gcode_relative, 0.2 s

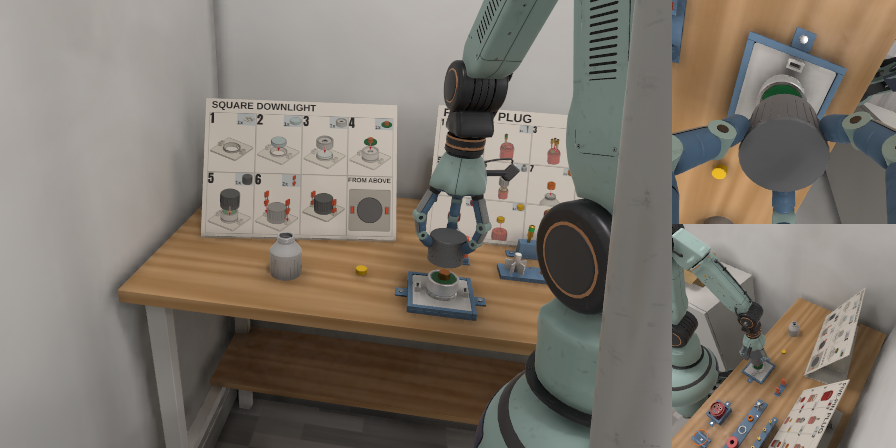R 215 -171 123, 0 1 -100, -33 95 0, 55, tips 0 -35 146, 31 18 146, -32 18 146. Base. Camera -69 547 497, 53 -73 -43, -79 -61 5

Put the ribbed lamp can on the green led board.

G91 G1 X-0.9 Y-0.4 Z-13.6 A0.0 B0.0 C0.3 S40.9
